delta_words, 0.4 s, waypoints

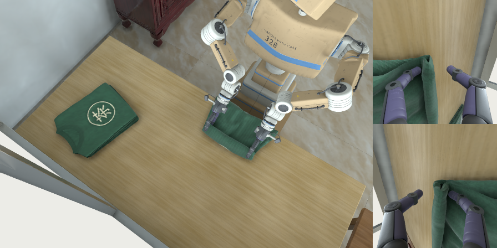R 117 1289 538, -41 70 -59, 39 72 58, 54, tips 0 -33 146, 0 37 147. L 310 1289 404, -41 69 -60, -39 -72 -57, 54, tips 0 33 146, 0 -37 147. Base. Camera 2117, 1 92 39, 100 -1 0

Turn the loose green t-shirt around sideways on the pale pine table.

R right 9 up 10 away 11 tipnear 1 ccw 1 close 2t500499500i500497500 L right 7 up 10 away 12 cw 1 tipleft 1 close 3t500501500i500503500 B500500500
